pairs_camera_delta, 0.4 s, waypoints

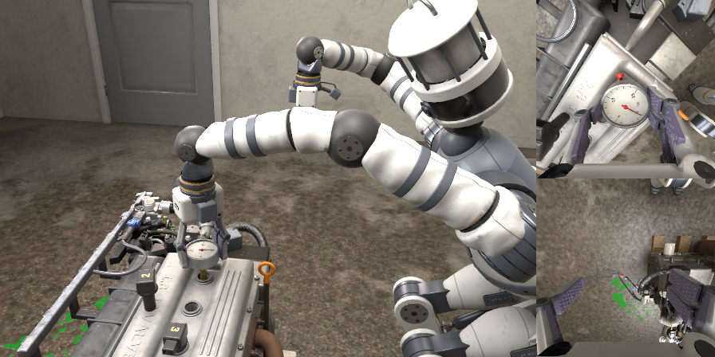R 100 -112 1198, -1 89 46, -13 46 -88, 120. L -130 147 871, -2 88 47, 86 -23 46, 64. Camera 1167, 1 -89 -46

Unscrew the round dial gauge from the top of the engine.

R: position x=+0 y=+0 z=+0 grip=+1 | L: position x=-1 y=+0 z=+0 rotation rx=-0.8 ry=+24.0 rz=+12.6 grip=+18
